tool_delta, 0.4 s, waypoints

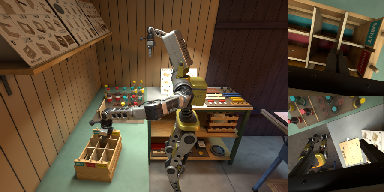R 56 317 1468, 0 100 0, 9 0 100, 110. L -259 706 771, -25 97 3, 10 0 99, 4. Base. Camera 826, 0 45 89, 100 0 0

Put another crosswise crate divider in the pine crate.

R500500500 L492500526500500500496 B500500500
